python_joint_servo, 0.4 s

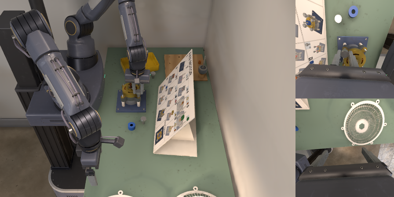R joints 21 1 -37 101 -11 62 -54, 231 -542 256, 0 0 -100, 0 -100 0, 110. L joints -29 50 15 106 -39 45 -21, 352 -57 115, 0 0 -100, -100 8 0, 24. Torso joints 581. Base. Camera 402 -1026 1086, 0 69 -73, 100 0 0
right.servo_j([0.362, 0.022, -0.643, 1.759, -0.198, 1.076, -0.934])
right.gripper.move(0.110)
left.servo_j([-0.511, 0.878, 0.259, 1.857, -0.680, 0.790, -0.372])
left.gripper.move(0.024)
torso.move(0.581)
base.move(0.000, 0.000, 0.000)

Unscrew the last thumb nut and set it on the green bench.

right.servo_j([0.362, 0.022, -0.643, 1.757, -0.197, 1.079, -0.934])
left.servo_j([-0.676, 0.861, 0.049, 1.854, -0.464, 0.719, 0.431])
left.gripper.move(0.000)
